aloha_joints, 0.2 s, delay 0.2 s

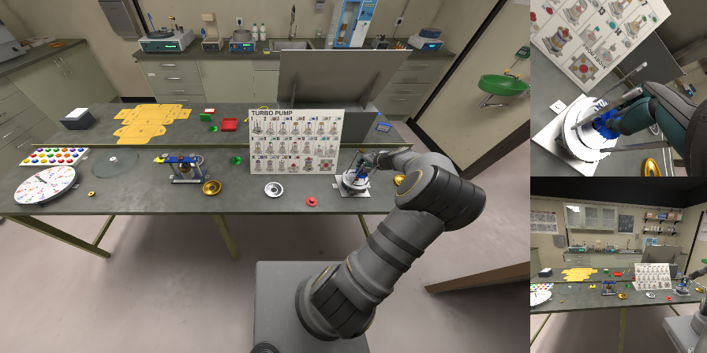R joints 49 34 15 91 34 28 -65, 533 -258 115, 5 0 -100, 100 1 5, 17, tips 13 25 104, 18 54 105, 3 54 105. Torso joints 570. Base. Head 0 50. Camera 17 158 688, 64 0 -77, 0 -100 0
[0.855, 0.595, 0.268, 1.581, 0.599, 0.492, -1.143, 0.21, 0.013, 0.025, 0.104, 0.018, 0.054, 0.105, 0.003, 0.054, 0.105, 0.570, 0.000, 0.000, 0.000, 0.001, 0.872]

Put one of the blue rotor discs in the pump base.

[0.870, 0.625, 0.287, 1.592, 0.615, 0.457, -1.178, 0.03, 0.014, 0.032, 0.102, 0.017, 0.049, 0.104, 0.003, 0.052, 0.104, 0.570, 0.000, 0.000, 0.000, 0.002, 0.872]
